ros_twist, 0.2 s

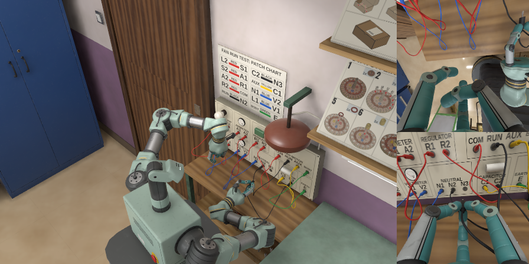R 565 109 105, 99 15 -1, 11 -81 -58, 6, tips 0 -11 146, 9 6 147, -9 5 146. L 481 253 231, 6 17 -98, 46 -88 -12, 29, tips 0 -29 102, 17 -9 147, -17 -9 146. Base. Camera -363 -879 1551, 43 65 -63, 80 -59 -7

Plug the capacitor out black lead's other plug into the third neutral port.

right_twist: {linear: {x: 0.166, y: 0.013, z: -0.026}, angular: {x: -0.01, y: -0.01, z: -0.04}}
right_gripper: {position: 0.007}
right_thumb: {thumb_x: 0.005, thumb_y: -0.034, thumb_z: 0.025}
right_index: {index_x: 0.039, index_y: 0.020, index_z: 0.040}
right_middle: {middle_x: -0.039, middle_y: 0.020, middle_z: 0.039}
left_twist: {linear: {x: -0.060, y: 0.090, z: -0.004}, angular: {x: -0.02, y: 0.32, z: 0.96}}
left_gripper: {position: 0.029}
left_thumb: {thumb_x: 0.000, thumb_y: 0.000, thumb_z: 0.000}
left_index: {index_x: 0.000, index_y: 0.000, index_z: 0.000}
left_middle: {middle_x: 0.000, middle_y: 0.000, middle_z: 0.000}
cmd_vel: {linear: {x: 0.000, y: 0.000}, angular: {z: 0.00}}
